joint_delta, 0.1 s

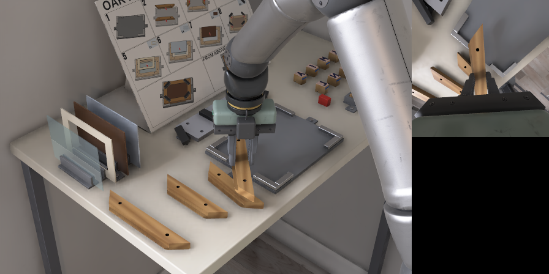R joints 10 30 -12 108 9 42 16, 504 -161 916, 0 0 -100, -69 -73 0, 25. Torso joints 522. Camera -93 570 1665, 55 -58 -60, -72 -69 0

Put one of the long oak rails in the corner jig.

R528513462483527511562475
